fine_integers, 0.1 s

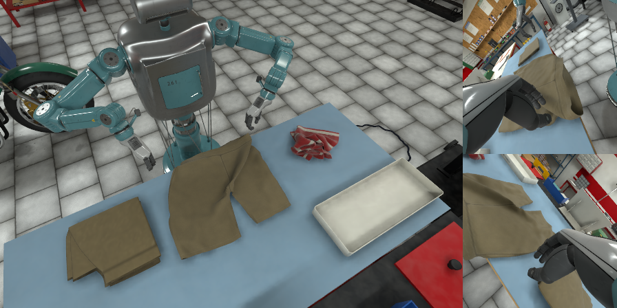R 447 -275 162, -8 -2 -100, 96 27 -9, 23, tips 16 28 125, 21 65 125, 4 66 125. L 455 202 133, 0 0 -100, -31 95 0, 22, tips 15 -28 124, 21 -65 125, 4 -66 125. Base. Camera 1095 -238 956, -53 27 -81, 48 88 -2
44739,-27460,16232,-18701,-24566,1050,2295,1564,2769,12481,2111,6540,12512,378,6589,12515,45512,20156,13276,-4859,31002,-37,2209,1540,-2817,12419,2095,-6495,12522,410,-6557,12514,0,0,0

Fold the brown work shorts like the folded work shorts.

44811,-27491,16244,-18713,-24573,1019,2283,1561,2782,12481,2090,6612,12511,375,6596,12521,45372,19356,13281,-4520,31054,-37,2186,1523,-2747,12371,2098,-6518,12516,402,-6501,12542,374,-74,148
